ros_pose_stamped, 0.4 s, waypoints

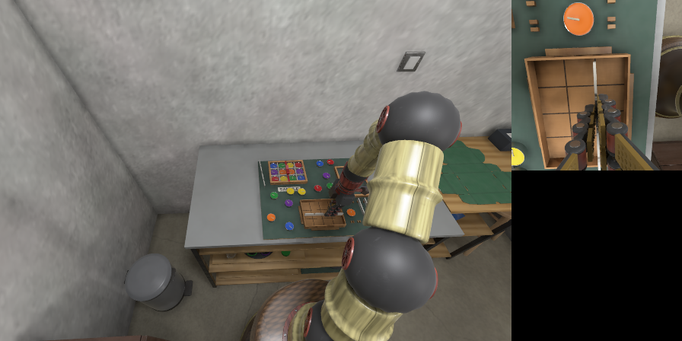R 413 -294 65, 1 8 -100, -96 26 1, 2. Base. Camera 49 163 943, 60 -20 -77, -31 -95 0
pose: {position: {x: 0.4131, y: -0.2936, z: 0.0654}, orientation: {x: -0.606, y: 0.795, z: 0.028, w: 0.026}}
gripper: {position: 0.0018}
base: {forward: 0.0000, left: 0.0000, turn_left: 0.000}

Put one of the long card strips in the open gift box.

pose: {position: {x: 0.4120, y: -0.2978, z: 0.0557}, orientation: {x: -0.606, y: 0.795, z: 0.021, w: 0.022}}
gripper: {position: 0.0000}
base: {forward: 0.0000, left: 0.0001, turn_left: 0.000}
